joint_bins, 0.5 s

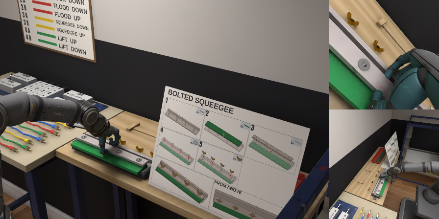R joints -54 14 -52 108 19 27 -10, 529 61 37, 0 1 -100, 100 3 0, 14, tips 15 21 91, 15 57 91, 5 38 53. Torso joints 442. Base. Camera -307 -802 784, 71 54 -45, 60 -80 -2

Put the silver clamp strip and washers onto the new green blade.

128 130 129 128 129 127 130 0 128 128 128 128 128 128 128 128 128 128 128 128 128
